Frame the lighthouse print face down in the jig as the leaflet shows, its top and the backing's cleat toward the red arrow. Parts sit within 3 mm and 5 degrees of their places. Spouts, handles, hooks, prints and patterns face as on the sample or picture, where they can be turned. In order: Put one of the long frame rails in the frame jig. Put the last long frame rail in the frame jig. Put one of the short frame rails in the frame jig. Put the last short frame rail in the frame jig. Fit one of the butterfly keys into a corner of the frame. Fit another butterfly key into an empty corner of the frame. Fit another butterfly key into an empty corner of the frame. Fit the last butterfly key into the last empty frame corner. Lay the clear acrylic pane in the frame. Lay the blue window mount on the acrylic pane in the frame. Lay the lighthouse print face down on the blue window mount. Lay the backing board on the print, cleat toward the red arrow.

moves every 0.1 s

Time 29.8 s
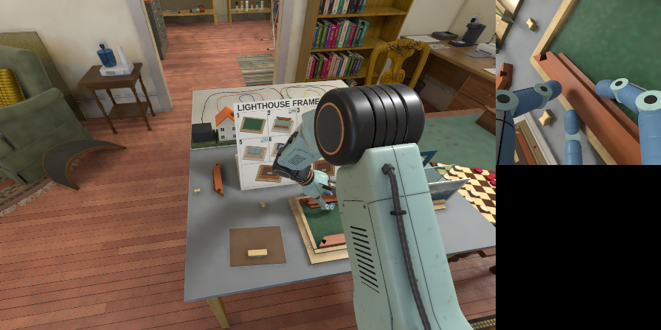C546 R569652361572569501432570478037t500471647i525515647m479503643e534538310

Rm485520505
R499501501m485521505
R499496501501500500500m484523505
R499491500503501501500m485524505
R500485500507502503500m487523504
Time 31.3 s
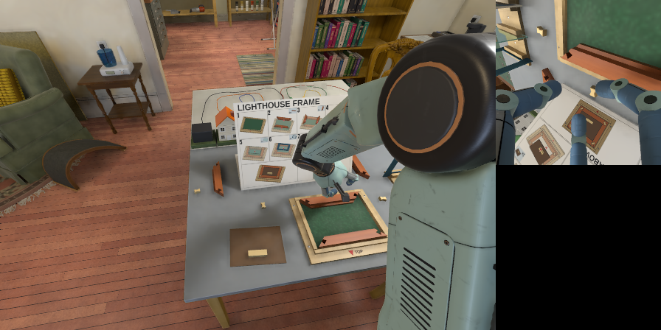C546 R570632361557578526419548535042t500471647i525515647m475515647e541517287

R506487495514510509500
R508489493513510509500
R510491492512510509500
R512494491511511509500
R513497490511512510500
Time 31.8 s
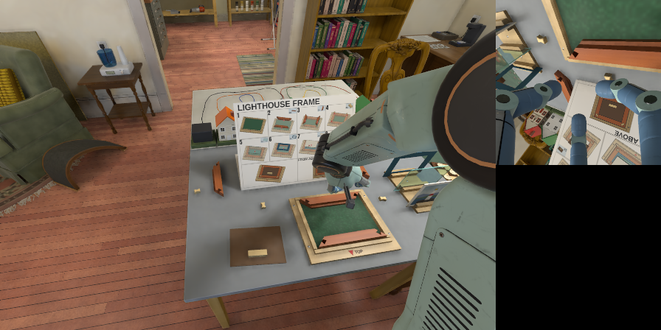C546 R574626357550580535423522559042t500471647i525515647m475515647e545511277

R514499489510513510500
R514501488509513510500
R514502489509513510500
R514503490509514510500
R515504492508514510500
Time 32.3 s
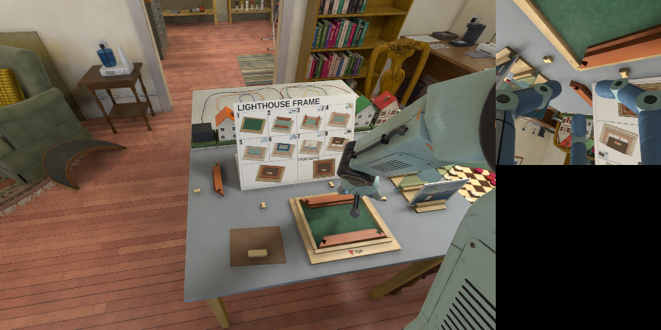C546 R582627351543582538438496579042t500471647i525515647m475515647e547509272

R516504494508513509500
R517505497508514509500
R516505501508514510500
R516505506509513510500
R516504510509513510500
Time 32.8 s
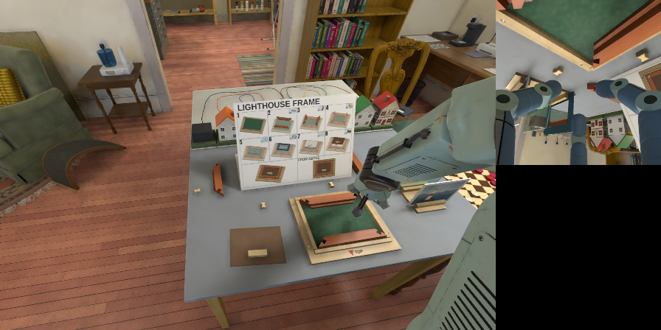C546 R590629351538583540463473589042t500471647i525515647m475515647e551509273

R514504512509513510500
R512504514509512511500
R511503515509512511500
R511502516509512511500
R510502518509511512500
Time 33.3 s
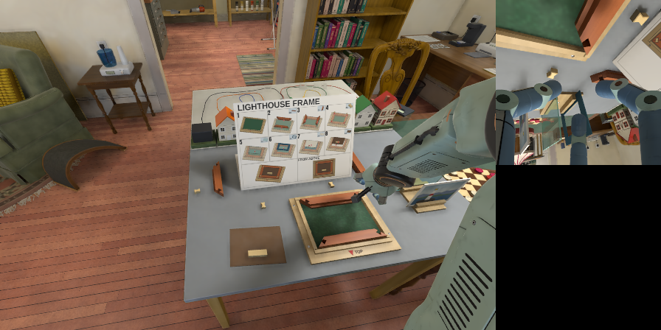C546 R597631359531583546492454589042t500471647i525515647m475515647e555512279

R510503519509511513500
R510502520509511513500
R510501521509511513500
R509502521508510513500
R509502522507510514500
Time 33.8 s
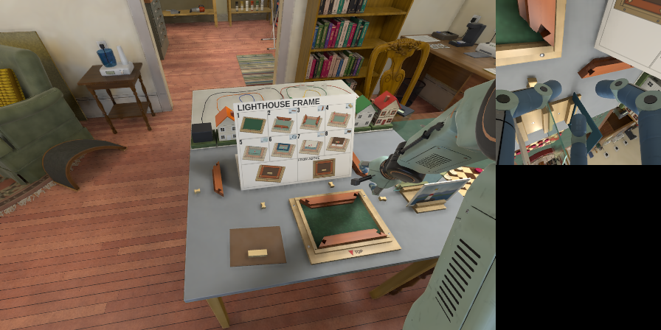C546 R601633370521581554523442578042t500471647i525515647m475515647e561517286

R509502524507510514500
R509503523507510514500
R509503524507509515500
R510503525507509515500
R510505525507509516500
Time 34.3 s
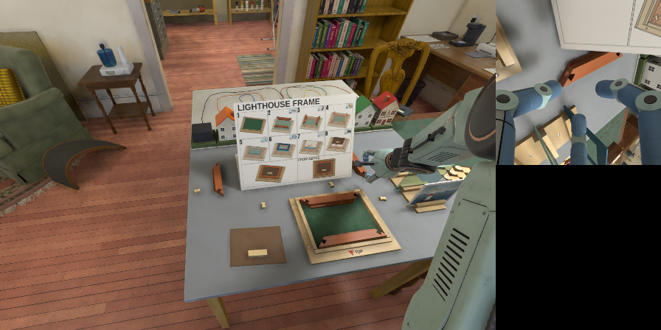C546 R605635382511579560549443566042t500471647i525515647m475515647e568523293

R509506525506509516500
R510508526505509516500
R510511525504508516500
R508515521503507515500
R506516515502506513500
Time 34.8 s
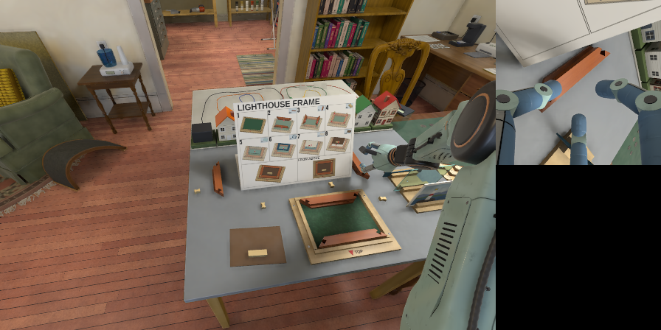C546 R610641396497575566576459550042t500471647i525515647m475515647e577534302

R504513510501504510500
R503509506500503506500
R501505503
hold
hold
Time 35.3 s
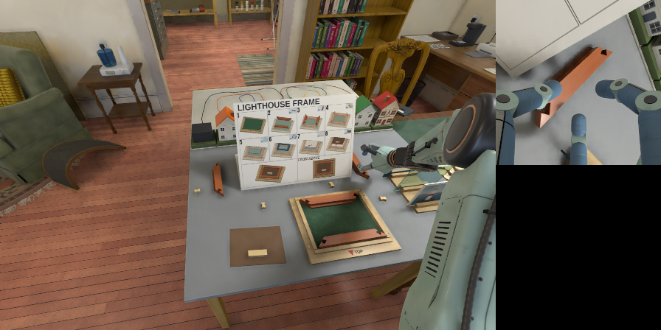C546 R611645399492574567582467546042t500471647i525515647m475515647e580539305

hold
R499502500
R499505500500499500500
R498511501
R499515501
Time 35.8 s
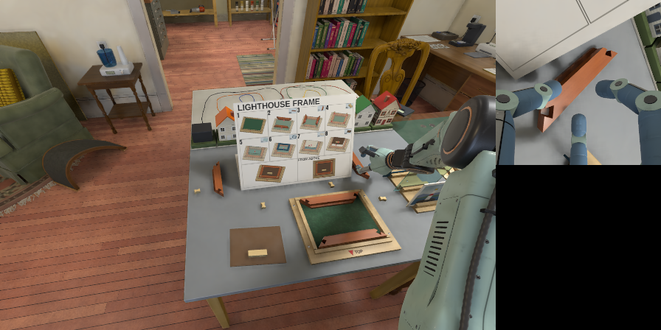C546 R611648400492574567582467547042t500471647i525515647m475515647e580540306

R499516500
R500513500i499499500m501499500
R500510500t500504499i495496498m506496498
R500506500t500501500i500499500m501499500
Rt500504499i495497498m505497498
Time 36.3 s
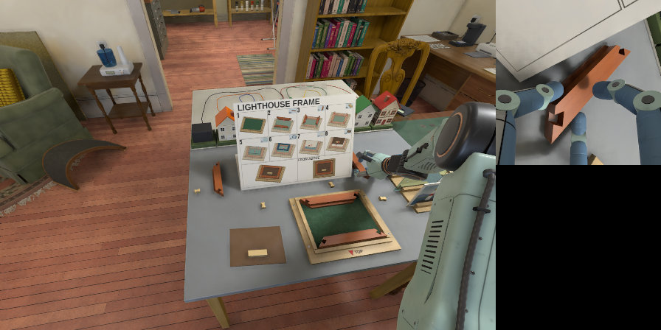C546 R610654400492574567582466547036t500473646i523513646m478513646e581544308

Rt500500501i501501501m498501501
hold
Rt500504501i498499501m502498501
Rt500505500
Rt500501500i499499500m501499500
Rt500505498i495497498m506496497
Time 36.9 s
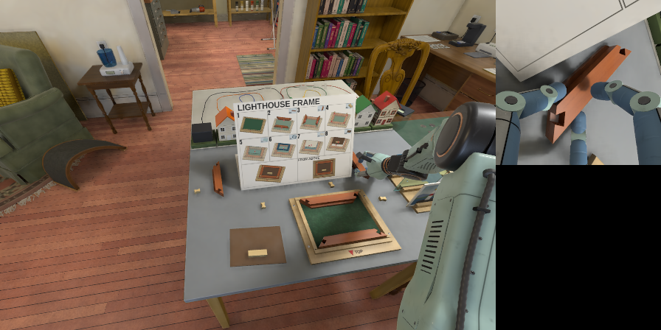C546 R610654400492574567582467547032t500476647i520512647m479512647e582544308

Rt500509496i490494495m511493494
Rt500511495i488493494m513492493
R500500496m511491495
R501500490t500512495i495497498m508490496
R502500486m505488497
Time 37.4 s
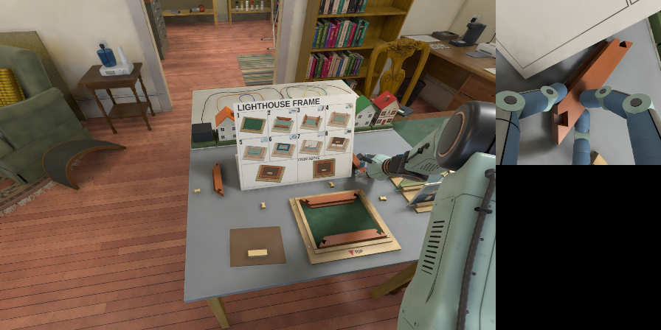C546 R611654398492574567582466547019t500478646i509505641m486514645e582543307

R502500484t500510496i500500501m503488497
R502500484500499501500i501501501m502488497
R502500484t500508497i503502502m501488498
R502500485t500508497m500489498
R501500485t500507497i503502501m501491498
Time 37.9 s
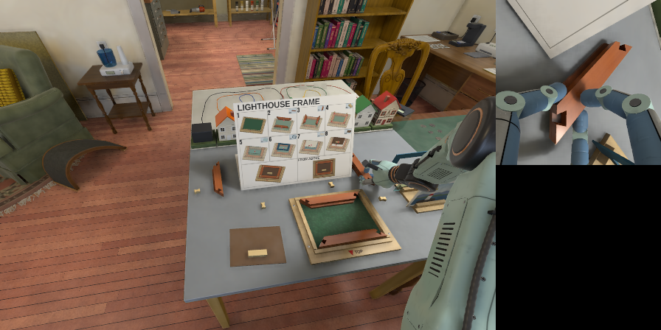C546 R612654389491574567581467548021t500477647i510506642m483512646e583540304

R501501487t500504498i501500500m501496499
Rt500501500i498499499m502501500
Rt500498500i500500499m500502500
Rt500496500i502501500m498502500
Rt500493500i509505502m495502500
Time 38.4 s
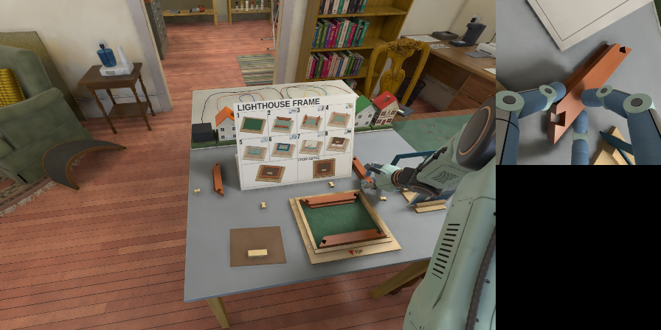C546 R612654386491574567582467548024t500475647i511506642m481514646e583539303

Rt500493500i511506503m494502500
R500500500t500496500i510506503m495501500
Rt500501500i507504503m497500500
R500500503t500502500i505503502
R499500509
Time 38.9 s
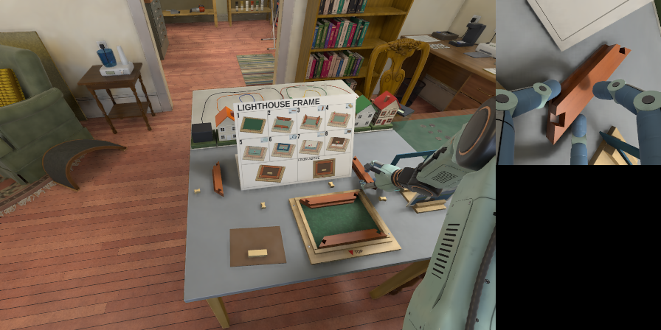C546 R612654387491574567581467548041t500471647i523513646m475515646e583539303

R498500513
R498500514
R498500514
R498500514
R499500514t500503499i497499499m502498499
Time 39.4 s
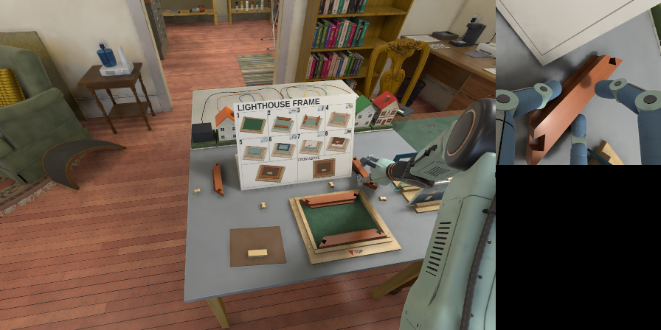C546 R611654394491574566581467548041t500471647i525514646m475515646e582542306

R499500514t500507498i493496498m507495498
R499500511t500502499i497498499m502498499
Rt500505499i493496498m507496498
Rt500498501i503502501m497502501
Ri498499502m498501502
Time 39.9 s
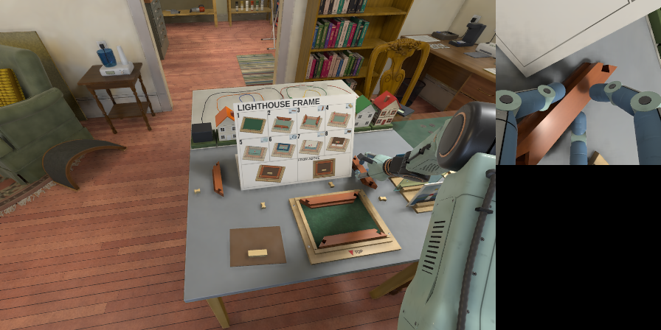C546 R611654398491574566581467548030t500475646i519511645m480512645e582544308

Rt500497501i493496502m496502502
hold
Rt500502500i499499499m503498499
Rt500508498i496497496m510494497
Rt500513496i491495493m516491494
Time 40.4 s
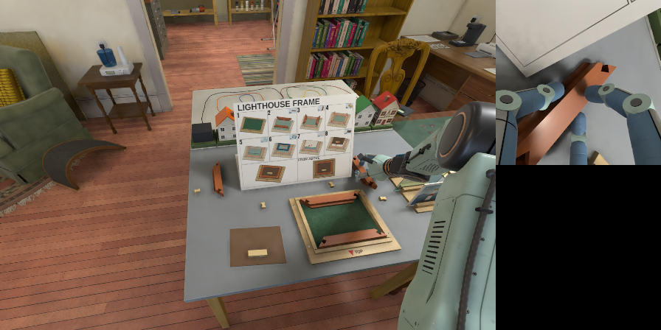C546 R611654398491574567581467548027t500475646i514508646m479512646e582544308

Rt500512495i489493493m515491493
Rt500512495m511490494
Rt500513495i496498498m507488495
Ri497499499
Rt500511496i500500501m504488497
